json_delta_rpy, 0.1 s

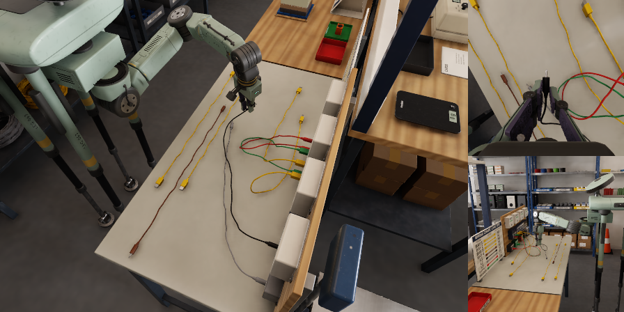R 631 201 939, -1 22 -98, 89 -44 -11, 12. Base. Camera 882 -548 1664, -23 56 -79, 92 38 0

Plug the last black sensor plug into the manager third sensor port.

{"arm": {"position": {"x": 6.9, "y": -23.8, "z": 2.8}, "rotation": {"roll": -0.4, "pitch": -0.2, "yaw": -2.2}, "grip": 0.00}}
